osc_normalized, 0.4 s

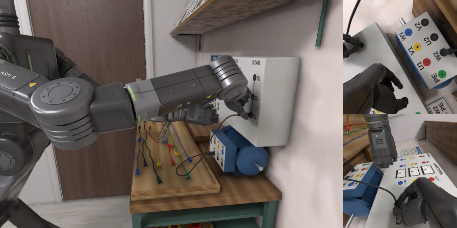R 693 -186 245, 66 20 -72, -1 97 26, 0, tips 17 38 123, 16 59 125, 7 44 69, -10 40 60, -21 39 55. L 653 -2 181, 70 69 -17, -70 71 0, 10, tips 15 -29 125, 15 -64 126, 7 -43 74, -10 -40 66, -22 -39 59. Base. Camera 415 -754 418, 11 96 -28, 99 -11 -1

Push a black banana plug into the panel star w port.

[0.048, -0.011, 0.004, 0.000, 0.000, 0.000, 1.00, 0.000, 0.000, 0.000, 0.000, 0.000, 0.000, 0.001, 0.001, -0.020, 0.000, 0.006, -0.008, -0.002, 0.008, -0.014, -0.005, 0.001, 0.003, 0.000, 0.000, 0.000, 0.78, 0.000, 0.000, 0.000, 0.000, 0.000, 0.000, 0.000, 0.000, 0.000, 0.000, 0.000, 0.000, 0.000, 0.000, 0.000, -0.002, 0.000, 0.000]
